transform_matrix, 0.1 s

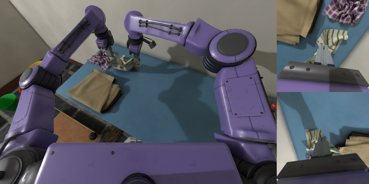R 595 8 1014, 13 -3 -99, -96 25 -14, 3. L 640 175 1014, 14 -4 -99, 95 -27 14, 3. Base. Head 0 60. Camera 117 0 1435, 50 0 -87, 0 -100 0
right matrix: -0.256 -0.957 0.133 0.595 -0.967 0.255 -0.030 0.008 -0.005 -0.136 -0.991 1.014; gripper: 0.003
left matrix: 0.268 0.954 0.137 0.640 0.963 -0.265 -0.041 0.175 -0.003 0.143 -0.990 1.014; gripper: 0.003
base: 0.000 0.000 0.000
head: 0.000 1.047

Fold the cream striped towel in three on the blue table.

right matrix: -0.201 -0.969 0.143 0.570 -0.980 0.199 -0.026 -0.012 -0.004 -0.145 -0.989 1.046; gripper: 0.005
left matrix: 0.208 0.968 0.139 0.606 0.978 -0.206 -0.033 0.158 -0.003 0.143 -0.990 1.046; gripper: 0.001
